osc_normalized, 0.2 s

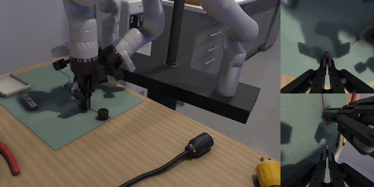R 602 -15 40, 75 -38 -54, 55 -10 83, 5. L 667 61 25, 0 0 -100, -98 -20 0, 4. Camera 1126 511 418, -75 -44 -49, -54 84 7

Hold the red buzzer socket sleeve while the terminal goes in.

[0.000, 0.000, 0.000, 0.000, 0.000, 0.000, 1.00, -0.003, 0.001, 0.017, -0.020, 0.002, -0.054, 1.00]
